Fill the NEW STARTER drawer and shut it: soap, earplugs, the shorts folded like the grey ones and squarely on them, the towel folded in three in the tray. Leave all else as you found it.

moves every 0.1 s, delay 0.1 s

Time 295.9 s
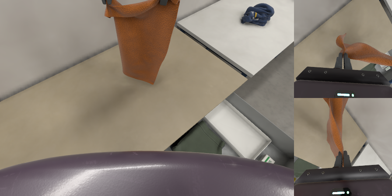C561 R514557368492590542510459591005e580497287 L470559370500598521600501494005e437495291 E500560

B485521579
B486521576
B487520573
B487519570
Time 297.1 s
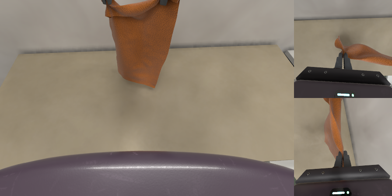C561 R514557368492590542510459591005e578497288 L471559370501598521600501494005e436495290 E500560

B496506522
B497504515
B499502508
hold
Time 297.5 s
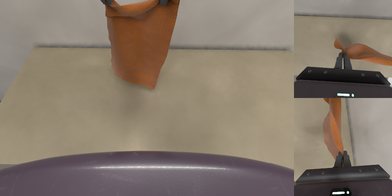C561 R514557368492590542510458590005e577497289 L471559370501598521600501494005e435495289 E500560

hold
hold
hold
hold
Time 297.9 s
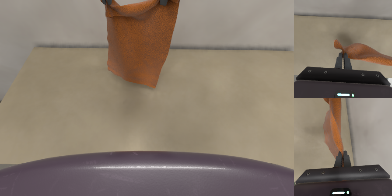C561 R514557368492590542510459591005e575497289 L470559370500598521600501494005e434495288 E500560

hold
hold
hold
hold
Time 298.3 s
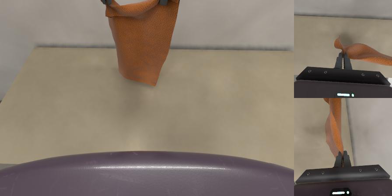C561 R514557368492590542510458590005e576497289 L470559370500598521600501494005e434495289 E500560

hold
L500499498
hold
hold
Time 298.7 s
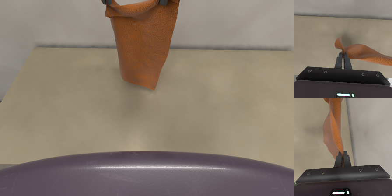C561 R514557368492590542510459591005e576497289 L470559370500598521600501494005e434495288 E500560

hold
hold
hold
hold
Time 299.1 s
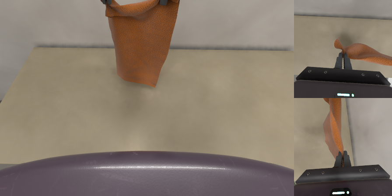C561 R514557368492590542510459590005e576497289 L470559370500598521600501494005e434495288 E500560

hold
hold
hold
hold
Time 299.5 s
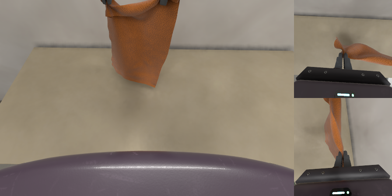C561 R514557368492590542510459590005e576497289 L470559370500598521600501494005e434495288 E500560

hold
hold
hold
hold
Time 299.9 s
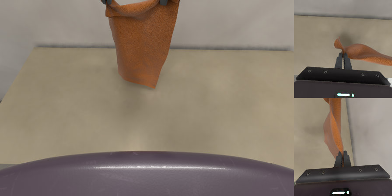C561 R514557368492590542510459590005e576497289 L470559370500598521600501494005e434495288 E500560

hold
hold
hold
hold
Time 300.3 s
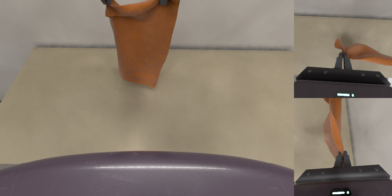C561 R514557368492590542510459590005e576497289 L470559370500598521600501494005e434495288 E500560

hold
hold
hold
hold
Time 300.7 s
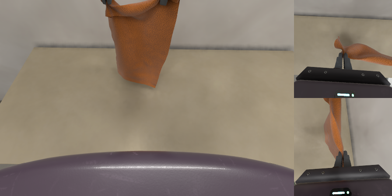C561 R514557368492590542510459590005e576497289 L470559370500598521600501494005e434495288 E500560

hold
hold
hold
hold
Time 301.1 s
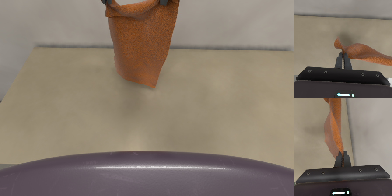C561 R514557368492590542510459590005e576497289 L470559370500598521600501494005e434495288 E500560

hold
hold
hold
hold
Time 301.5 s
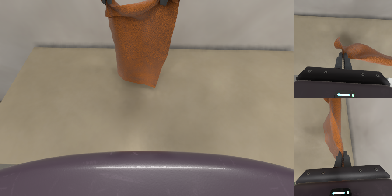C561 R514557368492590542510459590005e576497289 L470559370500598521600501494005e434495288 E500560

hold
hold
hold
hold
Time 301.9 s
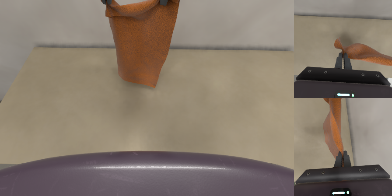C561 R514557368492590542510459590005e576497289 L470559370500598521600501494005e434495288 E500560

hold
hold
hold
hold
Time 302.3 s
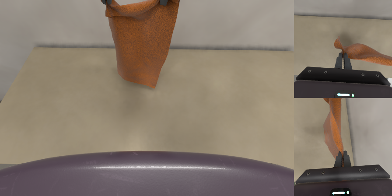C561 R514557368492590542510459590005e576497289 L470559370500598521600501494005e434495288 E500560

hold
hold
hold
hold
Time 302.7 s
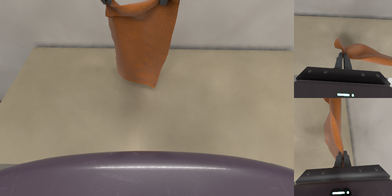C561 R514557368492590542510459590005e576497289 L470559370500598521600501494005e434495288 E500560

hold
hold
hold
hold
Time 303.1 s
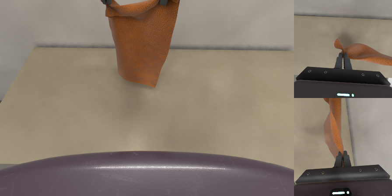C561 R514557368492590542510459590005e576497289 L470559370500598521600501494005e434495288 E500560

hold
hold
hold
hold
R500500503501499500500 L500501502501500500500
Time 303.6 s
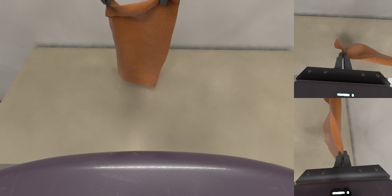C561 R514557368492590542510459590005e576497289 L470559370500598521600501494005e434495288 E500560

R499500508 L500504508502499500500
R499501514502499499500 L500506513503499500500
R498503520503498499500 L499508518503499500500
R498503523503497500500 L498509521504498499500
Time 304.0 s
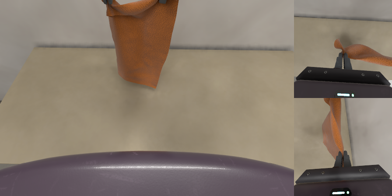C561 R514558372492590544509457590005e574498291 L470560374500597523600501495005e435497290 E500560

R498502525504497500500 L499511523505498499500
R497502525504497499500 L500510523505499500500
R498502524504498499500 L500510523505499500500
R498502524504498499500 L499510522505498499500
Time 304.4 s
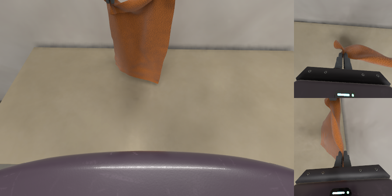C561 R513559384491588547505453588005e569501294 L470565385500596529600501497005e438502295 E500560

R498503524504497499500 L499510522505498499500
R498506521504497500500 L499513519505499500500
R499509514503498500500 L500516512504499500500
R502513499e502505503 L502518498
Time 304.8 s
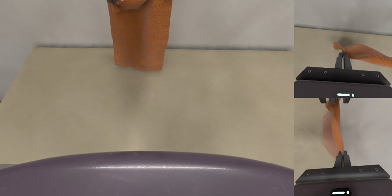C561 R512561395490585551501449586005e564505298 L470571395500594535600500499005e441507299 E500560

R503518483e513501500 L502519484499499500500
R503519476 L503517477
R503518476 L504517476498500500500
R504520477499500500500 L503519477
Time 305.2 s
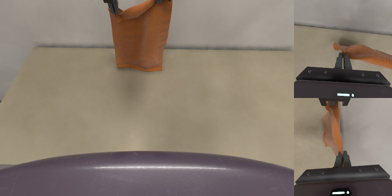C561 R512569391490585552500447585005e569505297 L470579391500593536600500500005e434509299 E500560

R504521479 L503520479498500500500
R503521479499499500500 L503520480497500499500
R503520478499499500500 L502519479e489512504
R503519477499500500500 L503518478498500500500e488516505
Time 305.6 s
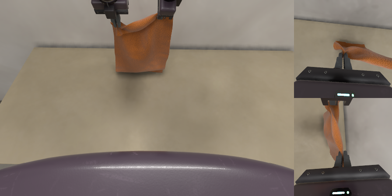C561 R514578382489585552500448586005e577507297 L472588383500595533600500500005e428511299 E500560

R503519477499500500500 L502518478e491513504
R503519478 L502519478498500500500
R503520478499500500500e505504501 L503519478498500500500
R503520478 L503519479498500500500
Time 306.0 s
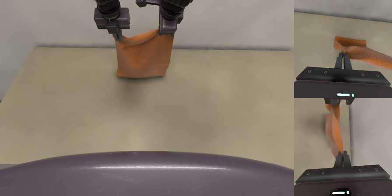C561 R515587373489586551500449586005e582509296 L473597374500595530600500500005e422515299 E500560

R503519478499500500500 L503519479498500500500
R503520478 L503518479498500500500
R503520478 L503518479498500500500
R503520478499499499500 L503519479498500500500
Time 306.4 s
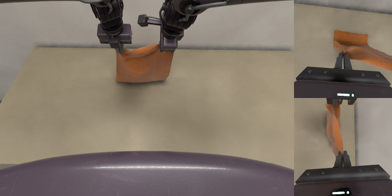C561 R516597363489586549501450587005e586511296 L474605365500596527600500499005e419518300 E500560

R503520478 L503519479
R503520478499500500500e503506502 L503519479498499500500e499506502
R503519478e503505502 L502518479498499500500e500506502
R503519478499500500500e502507502 L503518479498500500500e500507503
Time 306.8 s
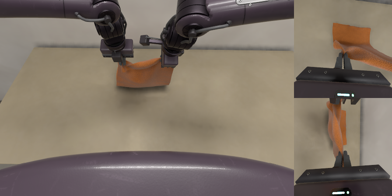C561 R518606354490587548500452588005e588514297 L476614356500597525600500500005e417521300 E500560

R503520478e502508503 L503519479
R502517480 L502517481498500500500
R502514483 L502513484
R502510487499500500500 L501510488499500500500
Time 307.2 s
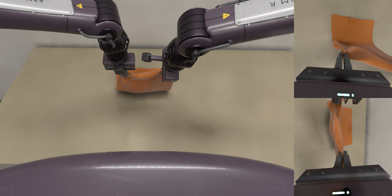C561 R519614345490587547500452588005e589516298 L477622348500598522600500500005e416524301 E500560

R501507491 L501507491
R501504495
L500500498
hold
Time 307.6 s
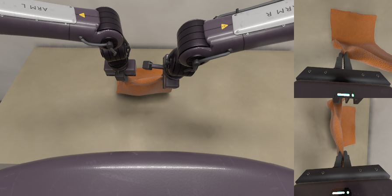C561 R519618342490588547501453588005e589518298 L477626344500598521600500500005e416526302 E500560

hold
hold
hold
hold
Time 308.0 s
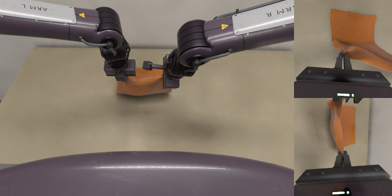C561 R519618342490588547500453588005e589518298 L477626344500598521600500500005e416526302 E500560

hold
R500502495 L500502496499500500500
R500505491499499500500 L500504492498500500500
R500509486498499500500 L500507488496500500500
R500512483498500500500 L500510485495500500500
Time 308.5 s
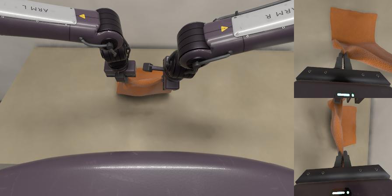C561 R519619340489588546500454589005e590519298 L477627343500598519600500499005e416526302 E500560

R500515480497500500500 L500513483494500500500
R499517479497500500500e496505505 L500513482494500500500
R499517478497500500500 L500514481494500500500e499517504
R500517478496500499500 L500514481494500500500e499518504
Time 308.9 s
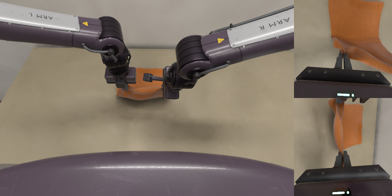C561 R519626332489590543500457590005e588521300 L477632336500599511600500499005e416529303 E500560

R500517478496500500500 L499514481493499500500
R500517478497500500500 L500513481493499500500
R501516478497500500500 L500513481494500500500
R500516478496499500500 L500513481494500500500
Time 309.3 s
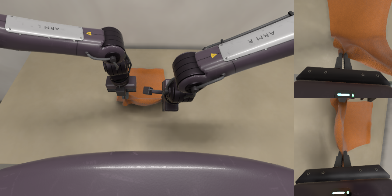C561 R519634323490592538501462592005e587526303 L477639328500600501600500500005e416536304 E500560

R500517477496499500500 L500513481494500500500
R500517478497500500500 L500513481494500500500
R500516478497500500500 L500513481493500500500
R500516478497500500500e493511505 L500513481493500500500
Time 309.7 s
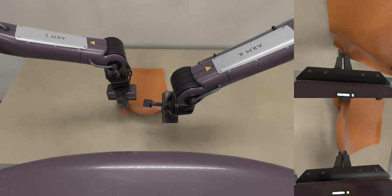C561 R519642314489594533500467594005e585531305 L477645320500600492600500500005e416540305 E500560

R500516478496500500500 L500513481494500500500
R499516479496500500500e500518503 L500513483495500500500
R500516481497500500500e505525502 L500513484495500500500e504507502
R500515483497500500500e504522501 L500512485496500500500e504508501
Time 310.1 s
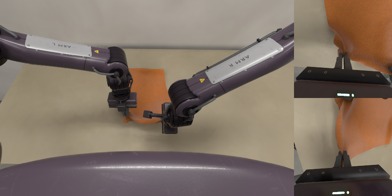C561 R519649305490595528500472596005e583537307 L477651313500598482600500499005e417545306 E500560

R500514485497500500500 L501511487497500500500e501514501
R500513485496500500500 L500511488497500500500e498520499
R499513486497500500500e504517499 L500511489497499500500e499516500
R500513487497500500500e509523496 L499511489498499500500
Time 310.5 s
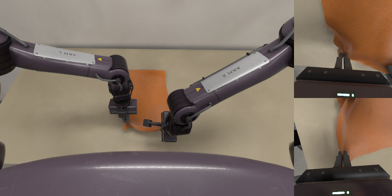C561 R519656298489597524500476597005e582545308 L477657307500597476600500499005e417551306 E500560

R501512487497500500500 L500510489498500500500
R501513487497500500500 L500510489498500500500
R500513487497500500500 L500511489498500500500
R499512487496500500500e503515497 L500511489498500500500
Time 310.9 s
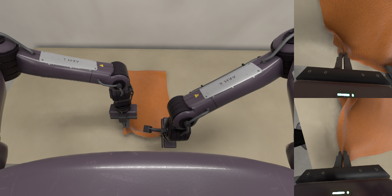C561 R520662293490598519500480598005e584554307 L477662303500596473600500500005e417555306 E500560

R499511488497500500500e508519495 L500509491498500500500
R500509489498500500500e506515496 L500507492
R501507492498500500500e504509497 L500505494499500500500
R500505494e501504499 L500503495
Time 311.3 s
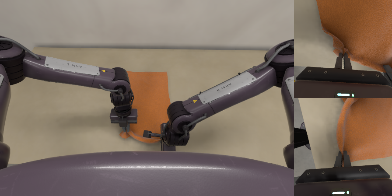C561 R519667288490598515500485599005e586560306 L477666299500595470600500500005e418558306 E500560

L500502497
R500500498
hold
L500499499
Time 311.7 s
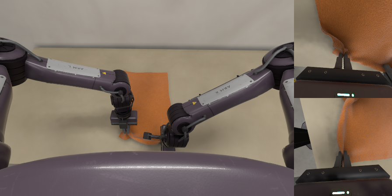C561 R519668287490598514500486599005e586562305 L477667298500595470600500500005e418559306 E500560

hold
L497499498
L494500498
L491501497502500499500
L489501496e487502494
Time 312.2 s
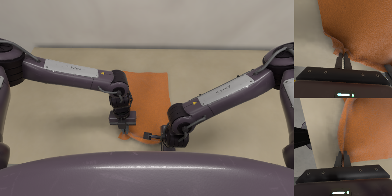C561 R519668287490598514500486599005e586562305 L475667298500595470600500500005e417559305 E500560

L488501496502500500500e487506493
L488502496503500501500e488506493
L487502497503500501500e487506492
L486502497502500501500e487505492
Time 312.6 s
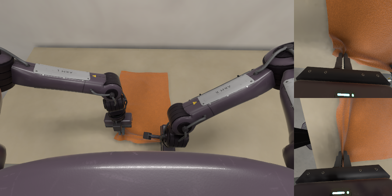C561 R519668287489598514500486599005e586562306 L471668296501596474600499499005e411560302 E500560

L488502498502500501500e489504493
L490501499e494505495
hold
hold
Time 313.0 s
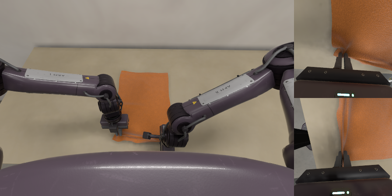C561 R518668287489598514501485599005e586562306 L468669296502597475600498499007e406563299 E500560

hold
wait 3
R505500498499500499526 L495501500501500503533
hold
hold
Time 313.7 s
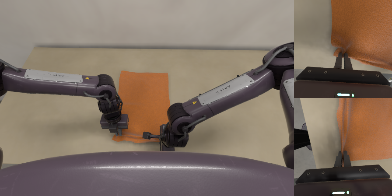C561 R518668287488598514501486599005e586562305 L468669296502597476600498499007e406563298 E500560

hold
hold
hold
L500499499
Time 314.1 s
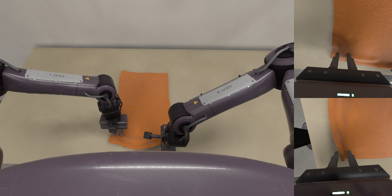C561 R520668287489598514500486599031e587561305 L467669296500597476600500500032e406563299 E500560

hold
hold
hold
R500499496498500500500 L500497498501500500500
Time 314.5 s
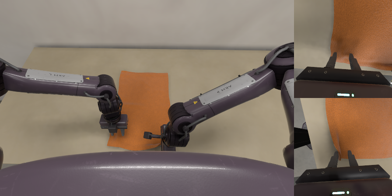C561 R520668287489599514500486599031e586561305 L467669296500597476600500499040e406563299 E500560

R499499494495500500503 L500495496502500500503
R499498491493500500500 L500493494503500500500
R499497489491500500500 L500491493503500500504
R500497489490500500500 L500490492503504499500
